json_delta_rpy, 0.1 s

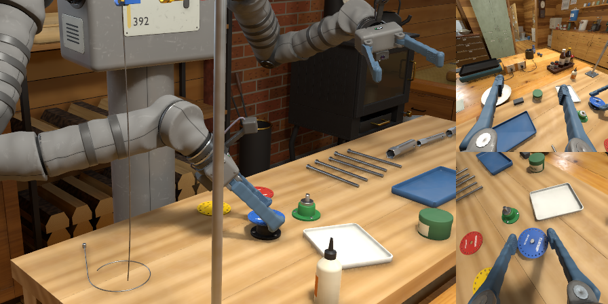R 414 39 45, 28 63 -73, 91 -41 0, 68. L 417 400 283, 90 -34 -26, -40 -90 -20, 124. Camera 1202 -633 526, -76 56 -33, 59 81 2

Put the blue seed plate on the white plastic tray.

{"right": {"position": {"x": -0.1, "y": -0.3, "z": 4.8}, "grip": 0.50}}
